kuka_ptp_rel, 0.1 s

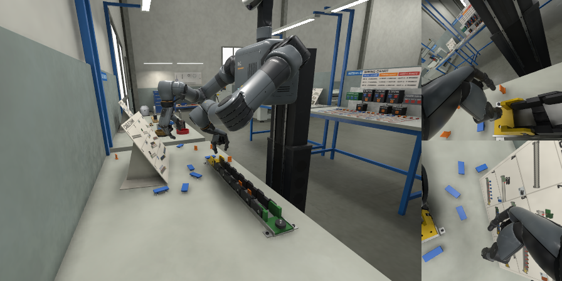R joints 26 53 -37 126 58 -100 28, 427 -189 169, -47 -30 -83, 71 43 -56, 25, tips 17 17 123, 26 75 125, 6 44 75, -13 41 66. L joints 52 24 -82 114 90 -69 -67, 219 -102 79, -7 -5 -100, 93 36 -8, 26, tips 17 -17 123, 26 -75 125, 6 -44 75, -13 -40 67. Torso joints 789. Base. Camera 578 838 410, -30 -91 -27, -95 32 -3

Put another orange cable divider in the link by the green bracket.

R: PTP_REL {A1 0.06, A2 -0.01, A3 0.03, A4 -0.04, A5 0.07, A6 -0.04, A7 -0.01}
L: PTP_REL {A1 1.55, A2 -1.95, A3 -2.27, A4 0.44, A5 -1.09, A6 0.42, A7 1.71}
L: GRIP(26.2)
